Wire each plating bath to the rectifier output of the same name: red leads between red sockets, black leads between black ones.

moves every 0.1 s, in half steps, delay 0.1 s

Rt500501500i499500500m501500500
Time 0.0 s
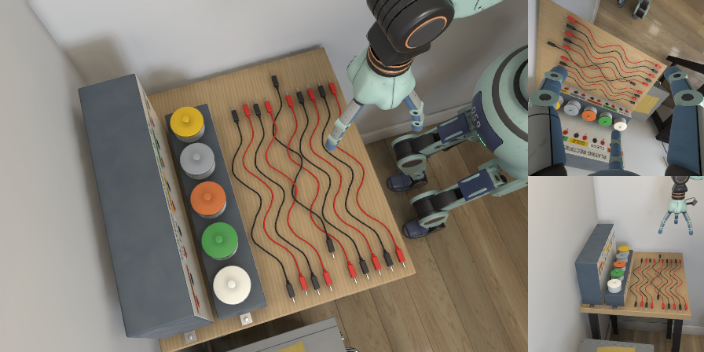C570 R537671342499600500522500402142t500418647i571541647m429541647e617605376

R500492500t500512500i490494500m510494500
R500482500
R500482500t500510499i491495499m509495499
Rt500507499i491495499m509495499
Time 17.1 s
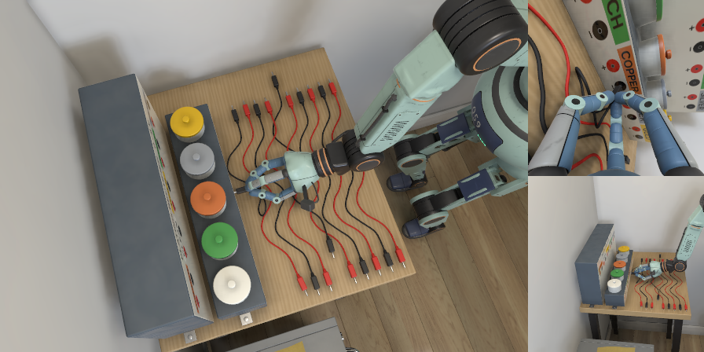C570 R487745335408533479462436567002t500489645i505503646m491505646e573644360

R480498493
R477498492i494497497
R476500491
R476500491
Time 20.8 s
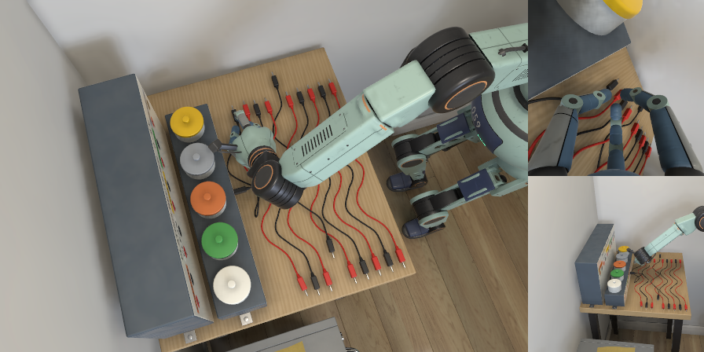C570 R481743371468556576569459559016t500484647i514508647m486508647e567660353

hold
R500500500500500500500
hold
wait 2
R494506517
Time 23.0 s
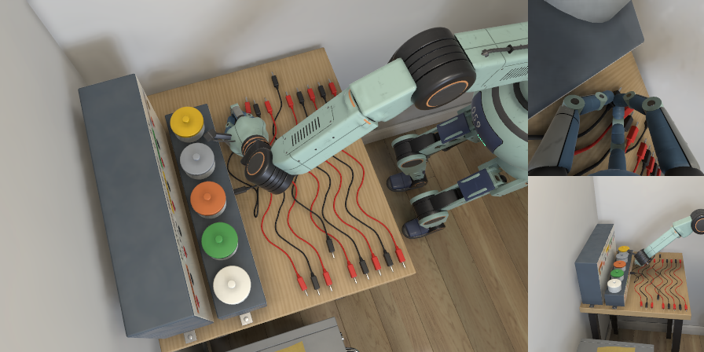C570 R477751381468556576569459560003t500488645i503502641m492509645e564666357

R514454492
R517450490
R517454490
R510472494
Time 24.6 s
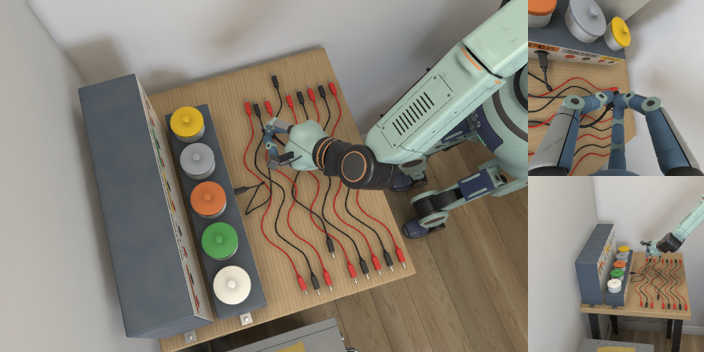C570 R499715351435558549529460587003t500488645i503502641m492509645e592624357

R516450400500452500500
R500460396502450503500
R485470391501450506500
R470482392501452506500
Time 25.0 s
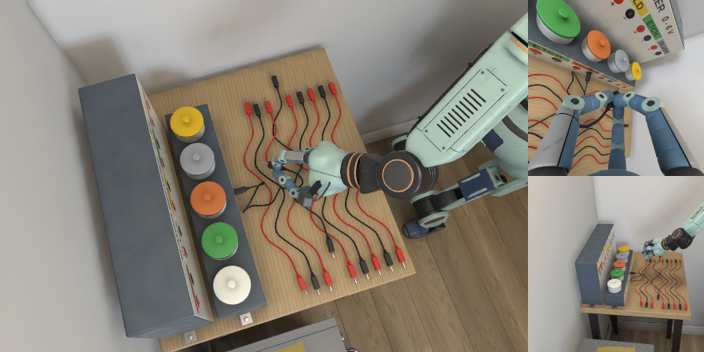C570 R501705329421556523498459591003t500488645i503502641m492509645e602616358

R459490392501454506500
R453496395500456507500
R450498397498458508500
R450498402498460508500
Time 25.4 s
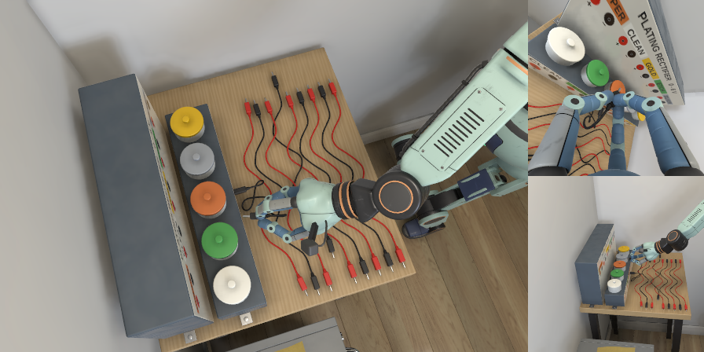C570 R492703305415552496470457585003t500488645i503502641m492509645e600619355

R450500409498462508500
R449508432497472506500
R450516457498484504500
R453520474
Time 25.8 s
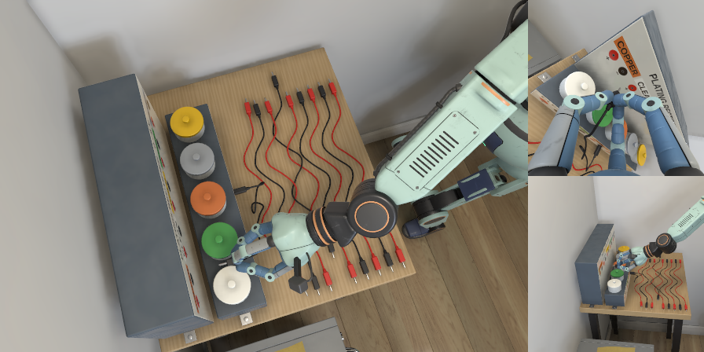C570 R482704287416548476453456577003t500488645i503502641m492509645e593627350

R459520485
R473514493
hold
hold
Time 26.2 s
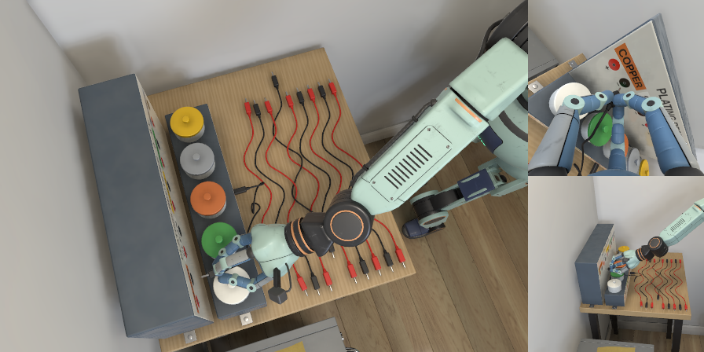C570 R475707284416548475452456576003t500488645i503502641m492509645e587634347

hold
R500500500500498500500
hold
hold
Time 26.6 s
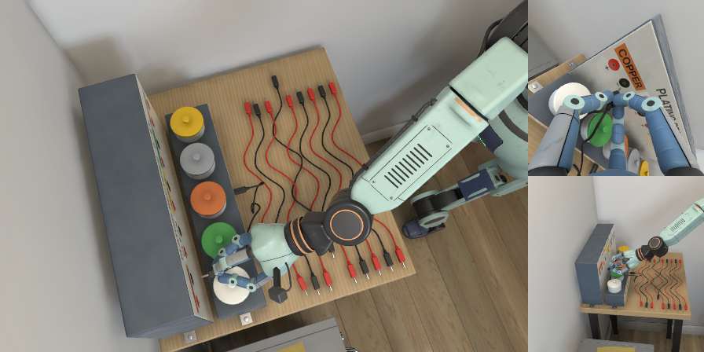C570 R475707284416547474451456576003t500488645i503502641m492509645e587634347

hold
R492500498499500503500
R484500496
R481500495499500503500
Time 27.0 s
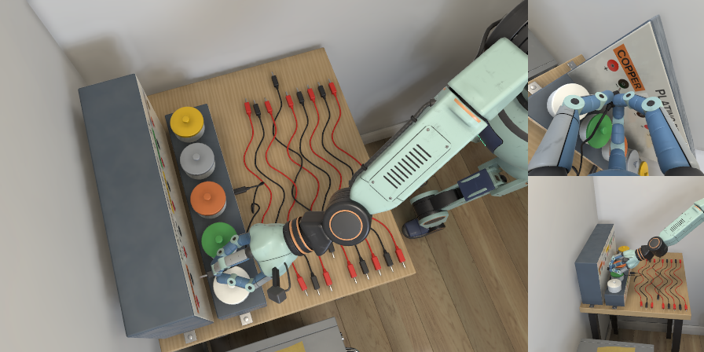C570 R474707283416547474452456576003t500488645i503502641m492509645e587635347

R484500496
R486498496
R488498495
R492500498
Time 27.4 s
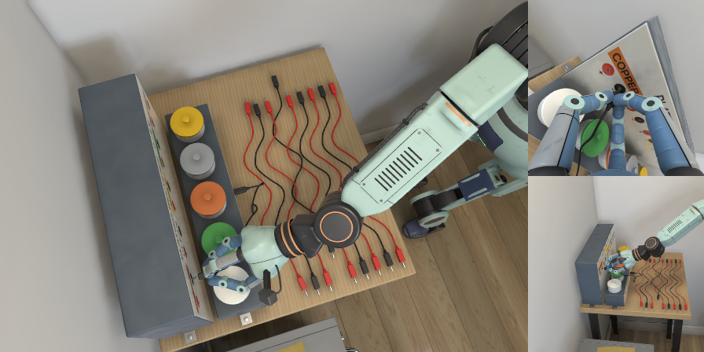C570 R471706283415546473452455576003t500488645i503502641m492509645e585637346

hold
hold
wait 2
R492502498499500503500t500516491i488493492m518485487
R486502496t500517490i487493490m520484485
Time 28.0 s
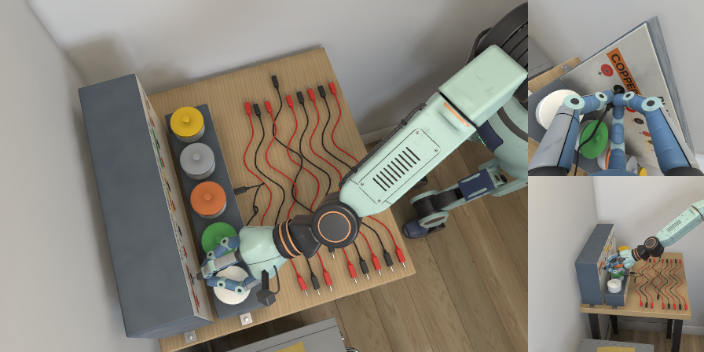C570 R470706282415546473452456576002t500488645i503501641m492509645e585638346

R486504496t500518490i486493490
R486502496
R485504497i487493491
R484506496m520484484
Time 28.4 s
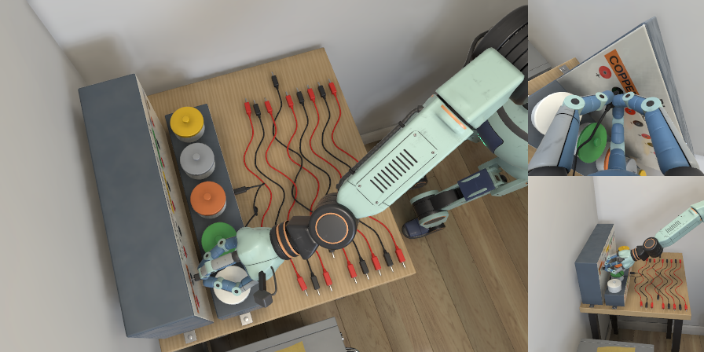C570 R469706282415545473453455576001t500488645i502501641m492509645e584639345

R485506497
R486504496
R485506497498500501500
R486506496
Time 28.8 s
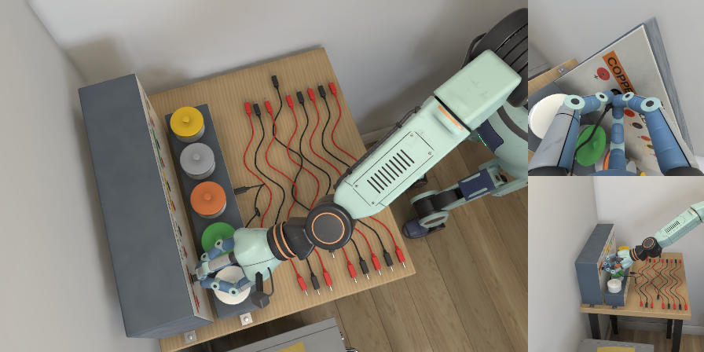C570 R468706282415545473453455576001t500488645i502501640m492508645e583640345

hold
hold
R492506498t500509495i494496495m511492493
R498504501t500499500i499500500m501500500
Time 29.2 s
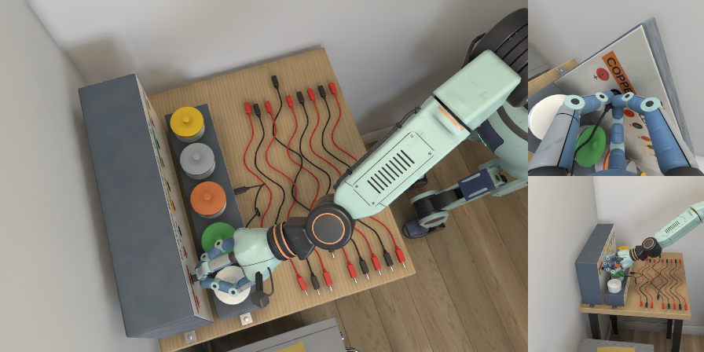C570 R468706282414544473453456576001t500488645i501501640m492508645e583640345

R515498505t500498500i502501500m498501500
R537490511502502499500t500497500i503502500m497501500
R566480522502508499500
R586476533501518497500i505503501m498500500
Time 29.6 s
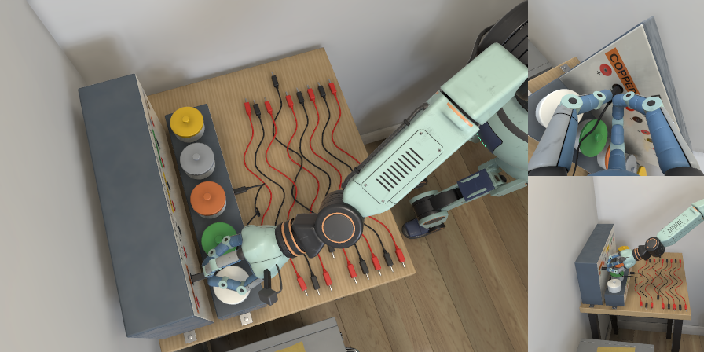C570 R473705283414544474454455577006t500485645i504502640m490510645e585637346

R584482558500528493500t500499501i507504504m497500501
R576492583501536490500t500498501i508505505m497500501
R564500599502542487500i507504504m497500501
R557504608502546487500i505503503m497500501
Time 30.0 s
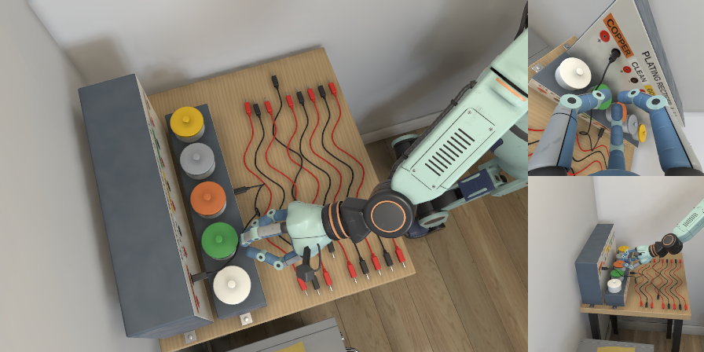C570 R490702298413548493469457585015t500483646i511506644m487510646e596624350

R552506611500546488500i504502501
R548508611499548487500t500499500
R540514613497552488500
R528522613498552489500t500501500m501499500
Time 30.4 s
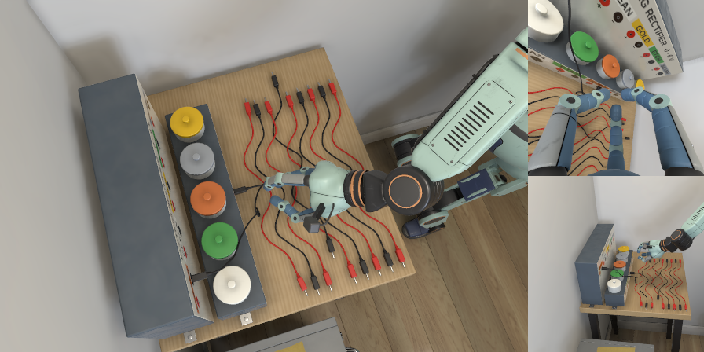C570 R501703322420556521495460591020t500482646i515509646m484509647e602617356

R516530611497554490500t500506498i493496497m507495497
R501538606498556492500t500502500i498499501m502499500
R486548600497556495500t500506498i492496497m509495496
R476552595498556497500t500498501i502501501m499501501
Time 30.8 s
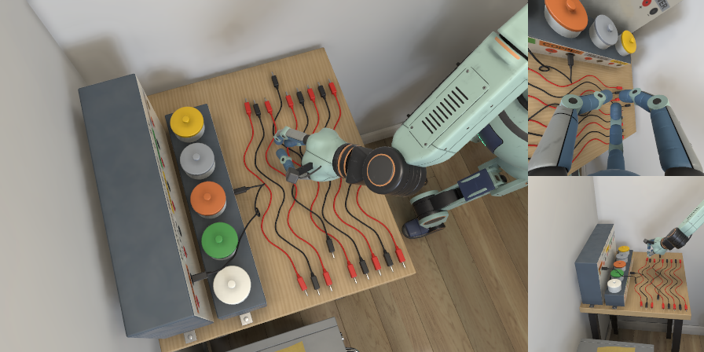C570 R504711346437561547529461588013t500485646i512507646m488507646e599618358

R467556591498556497500t500499501i502501501m498501501
R462560586499554498500
R462562582499550498500
R464560574499544498500
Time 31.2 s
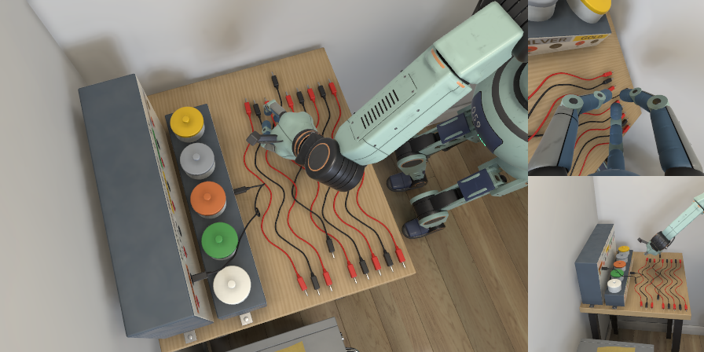C570 R497723366462563567561462570014t500485646i513508646m487507646e585631357

R474560554500530500500
R486560531500516500500
R495558515
R498554508499502503500
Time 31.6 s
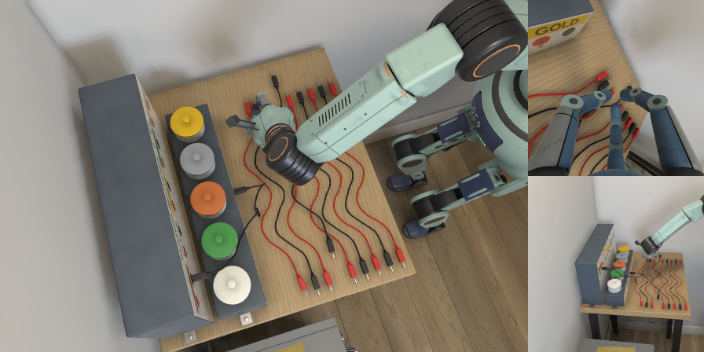C570 R493736377477564573573462557015t500485646i513508646m487508646e573645358

R499532505
R500512500
hold
hold
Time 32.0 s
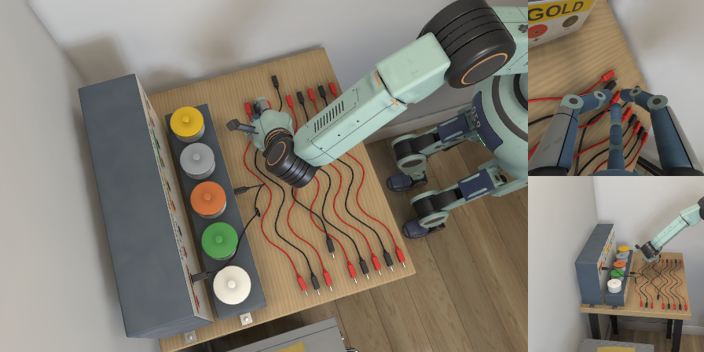C570 R493742377477564573574463556015t500485646i513508646m487508646e571649357

hold
R494506513
R492514526
R490518531501500497500
